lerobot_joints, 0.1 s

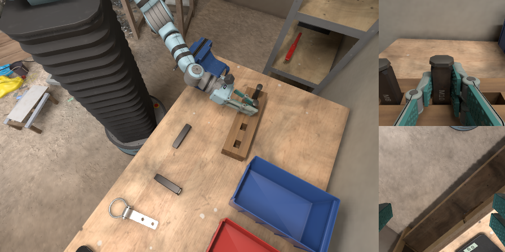R joints 69 0 46 0 -115 0, 553 -211 246, 0 0 -100, 0 100 0, 120. L joints 18 26 55 -53 -36 -92, 500 582 84, 58 75 -31, 79 -61 -1, 23. Torso joints 490. Camera 793 313 662, -43 6 -90, 23 97 -5
{"right_j1.pos": 69.3, "right_j2.pos": 0.0, "right_j3.pos": 45.7, "right_j4.pos": -0.1, "right_j5.pos": -115.1, "right_j6.pos": 0.0, "right_grip.pos": 100, "left_j1.pos": 18.3, "left_j2.pos": 25.6, "left_j3.pos": 54.9, "left_j4.pos": -53.4, "left_j5.pos": -36.3, "left_j6.pos": -91.7, "left_grip.pos": 19, "t1.pos": 490.1}

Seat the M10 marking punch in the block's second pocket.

{"right_j1.pos": 69.2, "right_j2.pos": 0.0, "right_j3.pos": 46.1, "right_j4.pos": 0.0, "right_j5.pos": -115.3, "right_j6.pos": -0.1, "right_grip.pos": 100, "left_j1.pos": 17.7, "left_j2.pos": 24.4, "left_j3.pos": 52.6, "left_j4.pos": -64.7, "left_j5.pos": -35.3, "left_j6.pos": -81.4, "left_grip.pos": 15, "t1.pos": 490.1}
